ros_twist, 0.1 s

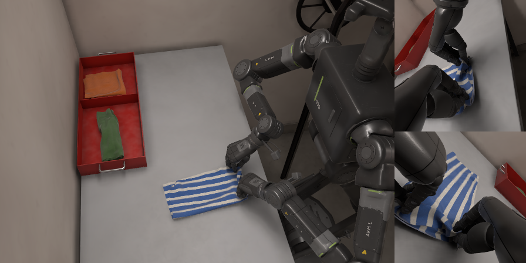R 323 -21 24, 7 1 -100, 99 16 7, 0, tips 13 41 124, 22 49 125, 3 47 125, -13 47 122, -28 48 110. L 296 86 30, 6 -10 -99, -49 86 -12, 0, tips 14 -52 121, 23 -55 127, 2 -52 127, -13 -47 121, -28 -49 109. Base. Camera 583 721 1234, -9 -61 -79, -99 15 0

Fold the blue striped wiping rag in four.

right_twist: {linear: {x: 0.022, y: 0.007, z: 0.071}, angular: {x: 0.00, y: 0.00, z: 0.00}}
right_gripper: {position: 0.001}
right_thumb: {thumb_x: 0.000, thumb_y: 0.000, thumb_z: 0.000}
right_index: {index_x: 0.000, index_y: 0.000, index_z: 0.000}
right_middle: {middle_x: 0.000, middle_y: 0.000, middle_z: 0.000}
right_ring: {ring_x: 0.000, ring_y: 0.000, ring_z: 0.000}
right_little: {little_x: 0.000, little_y: 0.000, little_z: 0.000}
left_twist: {linear: {x: 0.029, y: 0.001, z: 0.071}, angular: {x: 0.01, y: 0.00, z: 0.09}}
left_gripper: {position: 0.000}
left_thumb: {thumb_x: 0.000, thumb_y: 0.000, thumb_z: 0.000}
left_index: {index_x: 0.000, index_y: 0.000, index_z: 0.000}
left_middle: {middle_x: 0.000, middle_y: 0.000, middle_z: 0.000}
left_ring: {ring_x: 0.000, ring_y: 0.000, ring_z: 0.000}
left_little: {little_x: 0.000, little_y: 0.000, little_z: 0.000}
cmd_vel: {linear: {x: 0.000, y: 0.000}, angular: {z: 0.00}}
